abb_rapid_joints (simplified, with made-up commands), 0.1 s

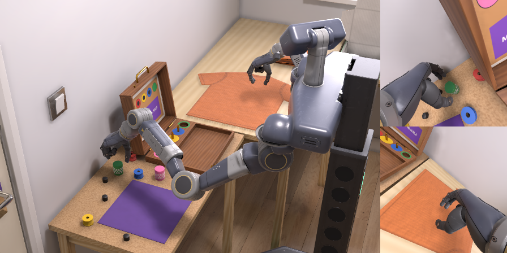R joints 96 54 -41 106 68 -104 -16, 338 -488 913, 0 0 -100, 100 0 0, 40, tips 15 19 124, 24 74 125, 6 75 125, -10 40 66, -22 39 60. L joints 17 63 -46 63 28 -77 26, 681 147 836, -1 0 -100, -100 0 1, 58, tips 15 -11 124, 24 -83 125, 7 -83 125, -10 -40 66, -21 -39 59. Torso joints 455. Base. Camera -210 1527 2030, 33 -77 -55, -92 -40 0
T_ROB_R: MoveAbsJ [95.9,54.2,-40.8,106.3,68.0,-103.8,-15.6], v10, fine, tool0;
T_ROB_R: g_MoveTo 40.2;
T_ROB_R: Set_thumb [15.2,19.1,124.1];
T_ROB_R: Set_index [23.6,74.0,125.2];
T_ROB_R: Set_middle [6.0,74.5,125.0];
T_ROB_R: Set_ring [-10.0,40.2,65.8];
T_ROB_R: Set_little [-21.5,39.1,59.5];
T_ROB_L: MoveAbsJ [17.0,63.1,-46.4,63.4,27.6,-77.1,25.9], v10, fine, tool0;
T_ROB_L: g_MoveTo 57.5;
T_ROB_L: Set_thumb [15.1,-10.6,124.4];
T_ROB_L: Set_index [23.7,-83.1,125.3];
T_ROB_L: Set_middle [6.6,-83.1,125.3];
T_ROB_L: Set_ring [-10.0,-40.0,66.3];
T_ROB_L: Set_little [-21.0,-39.0,59.2];
Set_torso [454.7];
Set_base [0.0,0.0,0.0];

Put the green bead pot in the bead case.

T_ROB_R: g_MoveTo 40.4;
T_ROB_R: Set_thumb [15.4,18.9,124.1];
T_ROB_R: Set_index [23.6,73.8,125.2];
T_ROB_R: Set_middle [6.0,74.9,124.9];
T_ROB_R: Set_ring [-10.1,40.3,65.5];
T_ROB_R: Set_little [-21.1,38.4,59.7];
T_ROB_L: MoveAbsJ [17.0,62.7,-46.5,63.3,27.4,-76.6,25.9], v20, fine, tool0;
T_ROB_L: g_MoveTo 55.8;
T_ROB_L: Set_thumb [15.2,-12.9,124.4];
T_ROB_L: Set_index [23.7,-80.7,125.3];
T_ROB_L: Set_middle [6.6,-80.7,125.2];
T_ROB_L: Set_ring [-10.1,-40.2,66.7];
T_ROB_L: Set_little [-20.6,-39.0,59.1];
